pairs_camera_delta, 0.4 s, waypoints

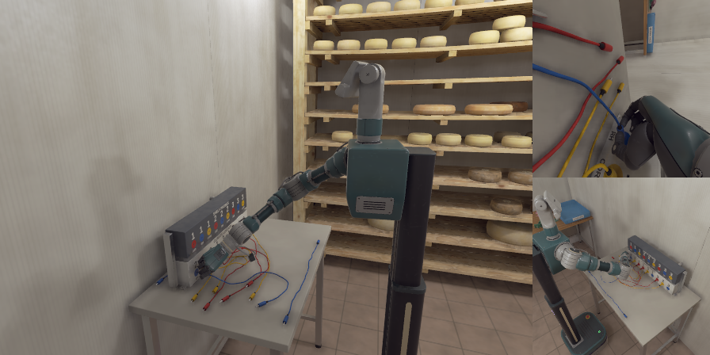R -255 387 1245, -66 63 41, -32 26 -91, 2, tips 18 33 107, 19 57 108, 7 44 65, -10 42 57, -22 41 52. Base. Camera 733, -2 -96 -27

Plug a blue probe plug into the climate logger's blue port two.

position x=-2 y=+0 z=+1 grip=-2 thumb thumb_x=+0 thumb_y=+2 thumb_z=-1 index index_x=+1 index_y=-5 index_z=-3 middle middle_x=+0 middle_y=+0 middle_z=+1 ring ring_x=+0 ring_y=+0 ring_z=+0 little little_x=+0 little_y=+0 little_z=+0 | base forward=+0 left=+0 turn_left=+0.0
